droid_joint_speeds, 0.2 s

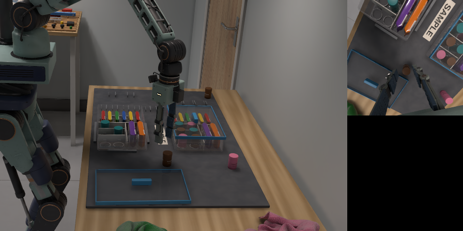R joints 22 54 -25 80 25 52 -11, 493 -361 117, -1 -1 -100, 67 74 -1, 45. Torso joints 407. Base. Camera 298 -1783 822, 14 90 -41, 99 -12 8

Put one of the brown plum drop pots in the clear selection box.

[0.02, 0.36, -0.09, -0.45, 0.11, 0.16, 0.18, 0.67, -0.004, 0.000, 0.000, 0.00]
